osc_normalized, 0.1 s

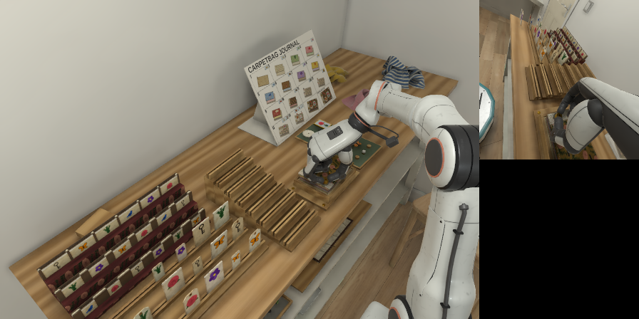R 449 -274 864, 0 0 -100, 66 75 0, 0, tips 24 51 153, 26 82 156, 9 61 100, -14 57 89, -30 56 80. Base. Camera 92 474 1634, 52 -56 -65, -75 -66 -3

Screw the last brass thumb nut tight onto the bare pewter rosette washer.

[-0.003, -0.001, 0.000, -0.001, -0.001, -0.278, 1.00, 0.000, 0.000, 0.000, 0.000, 0.000, 0.000, 0.000, 0.000, -0.006, 0.000, 0.003, -0.008, 0.000, 0.000, 0.000, 0.000, 0.000, 0.000]
